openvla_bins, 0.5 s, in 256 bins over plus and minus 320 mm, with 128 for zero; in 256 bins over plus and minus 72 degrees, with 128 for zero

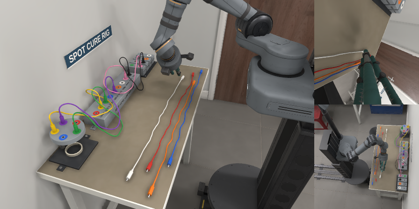R 93 -163 1133, 25 21 95, -66 -68 32, 23. Base. Camera 632, -1 -80 -61

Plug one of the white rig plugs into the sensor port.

129 130 131 129 128 125 46 128 128 128
